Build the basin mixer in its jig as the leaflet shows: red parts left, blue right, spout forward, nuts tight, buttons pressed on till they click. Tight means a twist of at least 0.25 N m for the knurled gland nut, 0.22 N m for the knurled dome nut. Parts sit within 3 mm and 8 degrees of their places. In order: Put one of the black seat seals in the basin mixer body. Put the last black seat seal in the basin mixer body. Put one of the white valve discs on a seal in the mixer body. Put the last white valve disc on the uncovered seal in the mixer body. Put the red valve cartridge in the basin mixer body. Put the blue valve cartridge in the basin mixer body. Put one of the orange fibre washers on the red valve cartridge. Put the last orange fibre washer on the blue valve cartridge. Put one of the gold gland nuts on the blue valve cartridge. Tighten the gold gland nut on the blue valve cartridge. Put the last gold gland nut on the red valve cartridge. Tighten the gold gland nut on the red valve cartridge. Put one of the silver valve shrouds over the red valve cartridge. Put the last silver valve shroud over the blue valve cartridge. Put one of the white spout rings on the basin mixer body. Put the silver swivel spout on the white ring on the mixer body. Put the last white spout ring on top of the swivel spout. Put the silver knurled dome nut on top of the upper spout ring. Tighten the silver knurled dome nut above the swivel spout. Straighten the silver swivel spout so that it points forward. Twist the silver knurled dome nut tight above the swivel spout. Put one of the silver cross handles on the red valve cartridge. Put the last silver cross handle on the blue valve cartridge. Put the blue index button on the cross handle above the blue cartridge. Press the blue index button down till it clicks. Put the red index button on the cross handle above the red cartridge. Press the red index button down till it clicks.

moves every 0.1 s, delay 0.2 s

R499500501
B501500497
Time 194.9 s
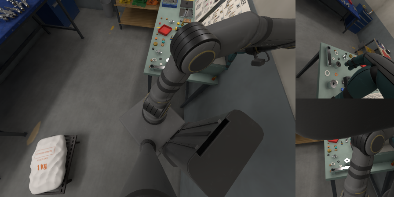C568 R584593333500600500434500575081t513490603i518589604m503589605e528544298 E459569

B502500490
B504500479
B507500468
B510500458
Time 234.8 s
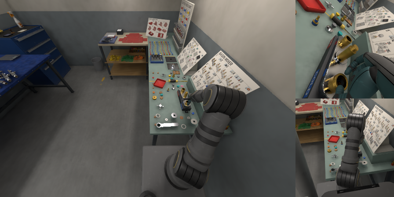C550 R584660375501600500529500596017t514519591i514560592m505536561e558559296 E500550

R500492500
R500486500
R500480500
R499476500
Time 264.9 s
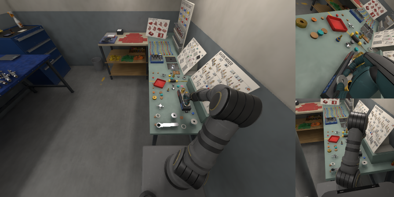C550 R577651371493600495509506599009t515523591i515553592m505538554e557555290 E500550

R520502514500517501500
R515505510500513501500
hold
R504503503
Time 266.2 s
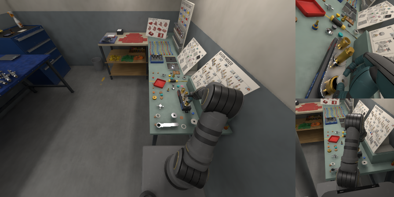C550 R584658375490599495529508595009t515523591i515553592m505538554e557559297 E500550

Rt499502499i501495497
hold
hold
hold
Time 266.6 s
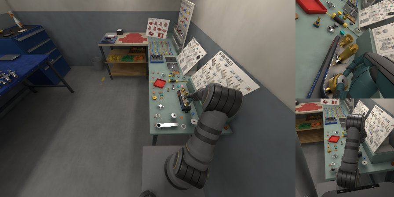C550 R584659375490599495529508595010t514523591i515553592m505538554e558560298 E500550

Rt499501499i500498499
Rt500500499i500500501
Rt500499500i500501500
Rt500498500i500502500
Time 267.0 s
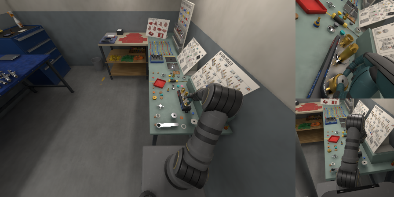C550 R584659375490599495529508595010t514523591i515553592m505538554e558560298 E500550

Rt500497500i500503499
Rt500495500i499506500m500500502
Rt500498500m500499505
Rm500499506
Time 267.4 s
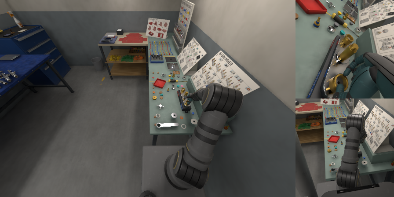C550 R584659375490599495529508595015t514520591i515556592m505537554e558560298 E500550

Rm500500505
Rm500500503
R501498500m500500502
R501493500
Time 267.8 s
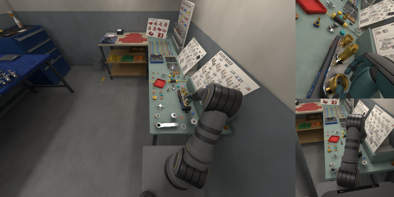C550 R584659375490599495529508595017t514519591i514559592m505537561e558560298 E500550

R500486500m500500501
R500479500
R500475500
R501474500
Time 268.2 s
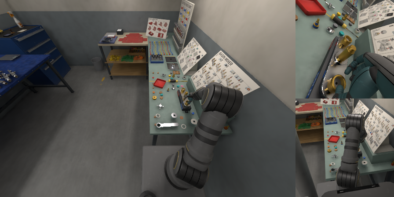C550 R584656375490599495529508595017t514519591i514559592m505537562e557559297 E500550

R500478500
hold
hold
hold
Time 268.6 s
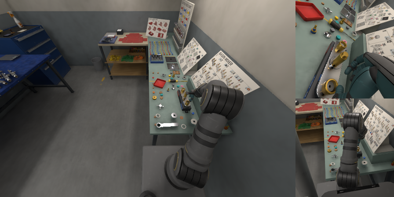C550 R584648375490599495529508595017t514519591i514559592m505537562e554556294 E500550

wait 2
Rt500498503i500504504m500500504
Rt500491510i500513511m499504519
Rt501479513i503522512m499523536
Rt501476509i503524507m500544537
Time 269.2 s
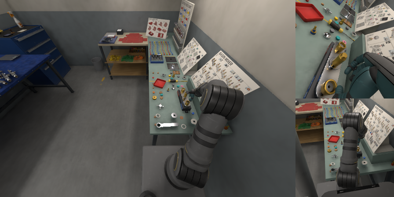C550 R584648375490599495529508595022t514516595i514565598m505536569e554556294 E500550

Rt500481502i504513502m501544522
Rt498490499i504504500m501532506
Rt498495499i503502500m501516500
hold
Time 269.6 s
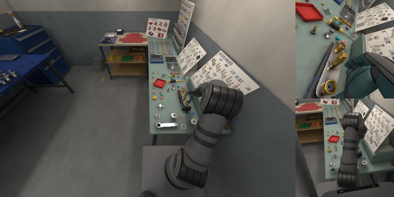C550 R584648375490599495529508595081t513491604i519587605m505585605e554556294 E500550

hold
hold
R509494498t500503501i500495501m500497500
R518488493500499499500t500508501i500489501m500492500
R522479480500497496500t500511501i500486501m500488500
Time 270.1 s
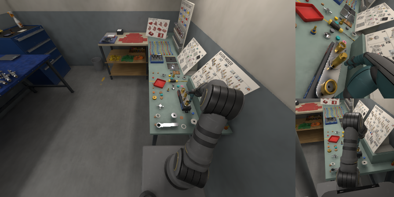C550 R584648375490599495529508595081t513489603i520589604m506590605e554556294 E500550

R520472466500495494500t500512500i500489500m500488500
R514469451500493492500t500511500i500489500m500488500
R511471441500492490500t500512500i500489500m500488500
R513479435500491489500t500513500i500489500m500488500
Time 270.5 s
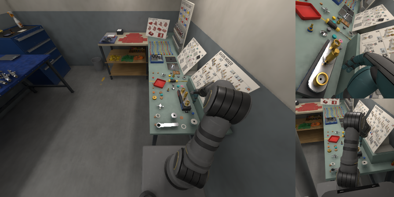C550 R590641368494600495526507596060t513502605i520573606m505576605e553552285 E500550

R519488434500491489500t500512500i500488500m500488500
R530499439500492490500t500510500i500494500m500489500
R540509446500492491500t500503500i500495500m500495500
R548518457500494493500t500503500m500497500
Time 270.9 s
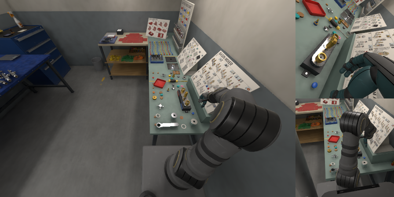C550 R596634347507600496517503599031t513516605i520559606m505561605e548547270 E500550

R552524467500495494500t500501500
R556528476501497495500t501508498i500495498m500495498
R557531482501497496500t500502500i500499500m500499500
R554530487t500501500i500501500
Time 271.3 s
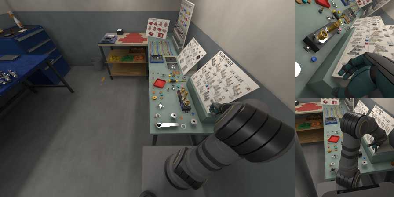C550 R612640333515599497510501599024t513520605i520556606m505557605e554548273 E500550

R547527491500499498500
R539522494500499498500
R533519496
R529516498
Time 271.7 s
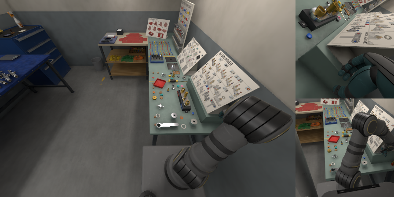C550 R629650329518598498508500600021t513522604i520556605m505556605e567554280 E500550

R527515499
R526515500
R525515500e519518511
R524514500
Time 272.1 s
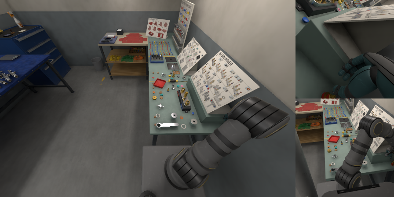C550 R639655328518598498507500600021t513522604i520556605m505556605e575560284 E500550

R521512500
R515508500
hold
Rm500502500
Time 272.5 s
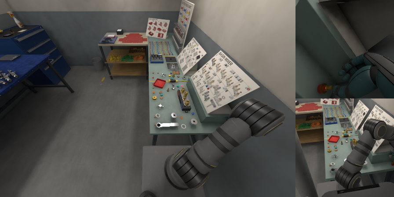C550 R647659328519598499507500600020t513522604i520556605m505554605e580565287 E500550

R500501503m500503500
Rm500504500
hold
R499505504m500505501
R499514505m500505501
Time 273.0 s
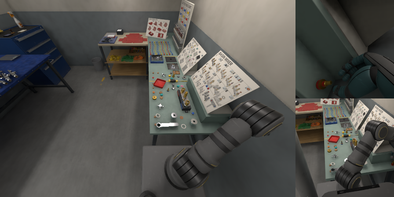C550 R648661327519598499508499600020t513522604i520556605m505554604e581566287 E500550

R499522505m500506501
R499527505
R499526505m500506501
R498523505m500506501
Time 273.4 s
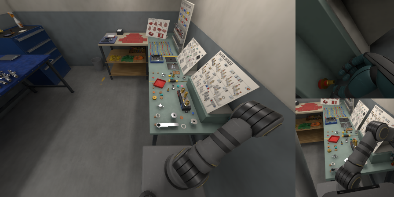C550 R648665328519598499508499600020t513522604i520556605m505554605e583568288 E500550

R498517505m500507501
Rm501507501
hold
Rm501507501
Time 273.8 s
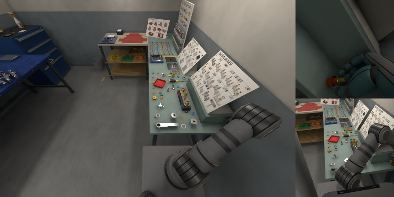C550 R649672328519598499508499600020t513522604i520556605m505555605e586571288 E500550

Rm501507501
hold
Rt500502500i500497500m501501501
R496501506t500505500i500495500m500496500
R495501507i500495500m500495500
Rt500504500i500495500m500495500
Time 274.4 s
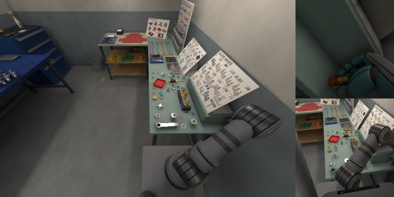C550 R649672328519598500508499600019t513523604i520555605m505554606e586572288 E500550

Rt500504500i500496500
Rt500501500i500499500
Rt500505498i500498499m500499499
Rt501509497i499497498m500497498
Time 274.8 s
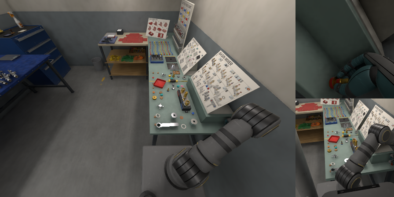C550 R648673328519598499508500600008t513528605i520549605m505547605e586571288 E500550

R499499502t501509497i499496498m500497498
R499496502t500509497i499495498m500496498
R499492502i499495499
R499487501t500508498
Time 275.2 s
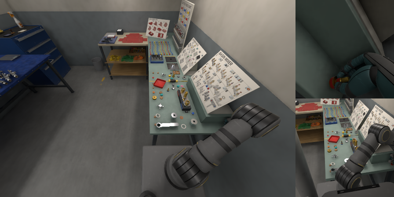C550 R648672329519598499508500600005t513530604i520548605m505546604e586571288 E500550

R499485501
R499482501m500498499
R499482501
R499486501
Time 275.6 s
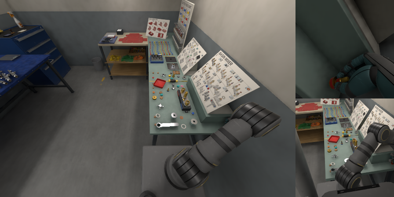C550 R647669329519598499508500600005t513530604i520548605m505545604e584569288 E500550

hold
Rt500507498i500497499
hold
R500499501t500506498m500498499
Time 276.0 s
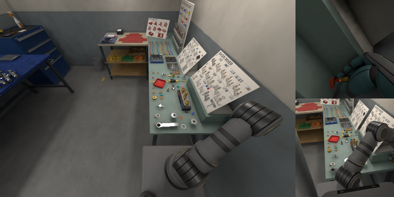C550 R647665329519598499508500600005t513530604i520548605m505546604e582567287 E500550

hold
R496497501m500499499
R489493501
R482489502
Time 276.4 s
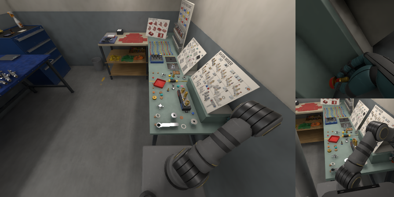C550 R647665329519598499507500600005t513529604i520548605m505546604e582567287 E500550

R478486502
R475485503
R474485503
R470483505
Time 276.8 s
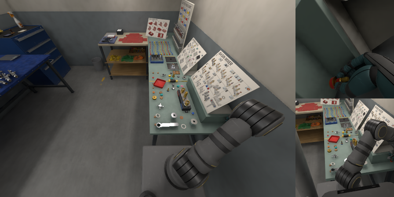C550 R642661329519598499508500600005t513530604i520548605m505546604e577562286 E500550

R466480506
R462477507t500508498i499495499m500496499
R458475509500501500500t500509497i499495498
R457475511m499495498
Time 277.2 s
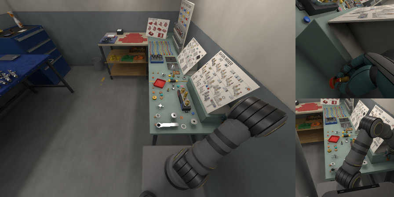C550 R632655330519598499507500600005t513530604i520548605m505547604e569556282 E500550

R459476512500501501500t500508497i499496498m499496498
R464478513500501501500t500506498
R468480514i499496499m500497499
R467480518500501501500t501507498i499495499
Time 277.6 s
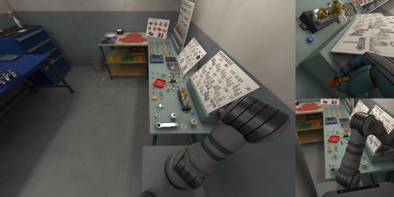C550 R618647333519598499509500600004t513531604i520548605m505546605e558550276 E500550

R462478525500502501500
R457475533500503501500
R456474540500503501500t501506498
R458475547501503502500t501505499i498496499
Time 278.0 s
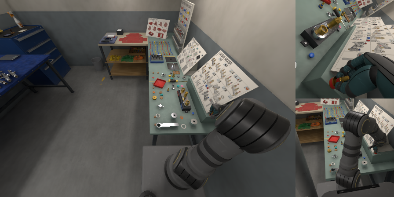C550 R605639341518598498511500599004t513531604i521548605m505546605e550547271 E500550

R461478553501504502500t501504499m500498499
R465483558501505502500
R470487562501505502500t500503500i499497499m500499500
R476491565502505502500t500502500i500497499m501500500
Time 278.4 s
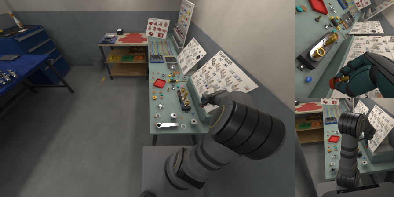C550 R593632355517599498514500599004t513530604i520548606m505545605e548547273 E500550

R481495567502505502500
R486500568502505502500t500502499i500498499m500501500
R490506569502506501500t500501499
R495512568502506501500i499499499
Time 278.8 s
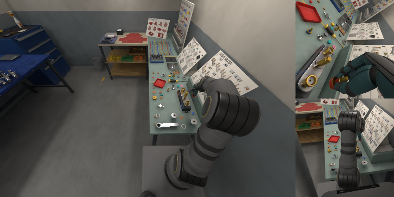C550 R585630376515599498520499598005t513529605i520548606m506546605e548552287 E500550

R499518567502505501500t500501500
R502524562502505502500t501504499i499498499m500498499
R505531554502504502500t501508498i499496499m500496499
R505534541
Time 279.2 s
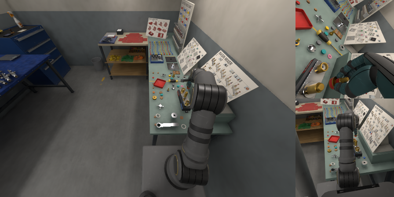C550 R582633399513599498525498597007t513528604i520548605m505547605e548564306 E500550

R505532526501502500500m500497499
R504524513t500506499
R503514505501501500500t500504499i500497499m500498499
Rt500503499i500498499m500499499
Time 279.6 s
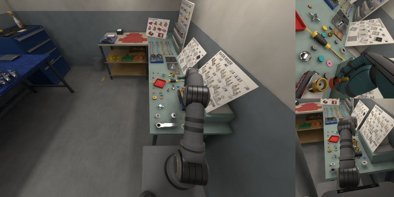C550 R583645412512599498529498596005t513529604i520548605m505546605e549576316 E500550

Rt500503499
Rt500502500i500499500m500500499
hold
Rt500503499m500499500
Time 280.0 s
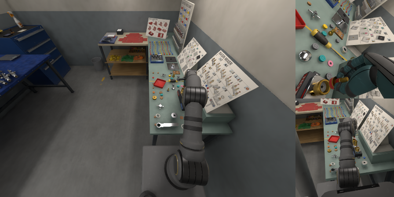C550 R583646413512599499529497596006t513529605i520548605m505546605e549577316 E500550

Rm500499500
R501499499t500502499
Rt500501500
hold
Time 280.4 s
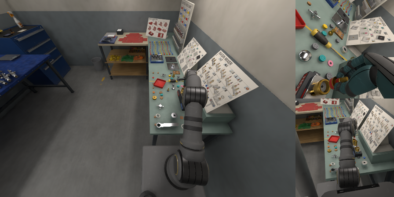C550 R584646413512599499529497596006t513529605i520549606m505547605e549577316 E500550

hold
hold
R501504500500500502500
R501509500501500504500
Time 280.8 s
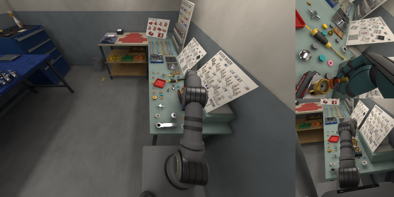C550 R584646413512599499529497596007t513528605i520548606m505547605e549577316 E500550

R502513500501500506500i500499499
R501515500501500505500
R501515500500500504500
R500515499
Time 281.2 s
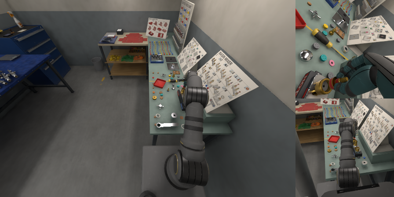C550 R584649413508600500529498596007t513528605i520548605m505547605e552578316 E500550

R501512499
R501510499
R500510499
Rt501503499
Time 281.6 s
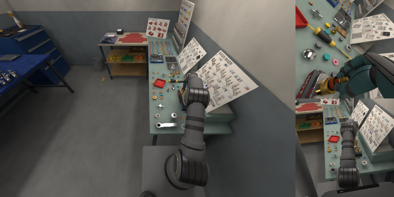C550 R584653413505600501529498596006t513528605i520548605m505546605e553580317 E500550

hold
Rt501504499
Rt501506499m500499500
Rt501507498i499499500
